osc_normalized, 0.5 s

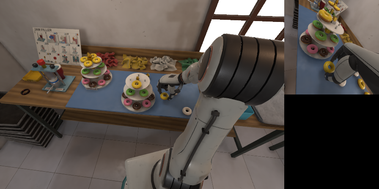R 516 -138 74, 0 0 -100, 87 50 0, 32, tips 22 28 177, 21 101 178, 9 62 97, -14 58 87, -31 57 78. Base. Camera 17 137 726, 63 -15 -76, -23 -97 0

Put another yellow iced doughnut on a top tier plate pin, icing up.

[0.087, 0.216, 0.643, -0.002, 0.000, -0.377, 0.75, 0.000, 0.000, 0.000, 0.000, 0.000, 0.000, 0.000, 0.000, 0.000, 0.000, 0.000, 0.000, 0.000, 0.000, 0.000, 0.000, 0.000, 0.000]
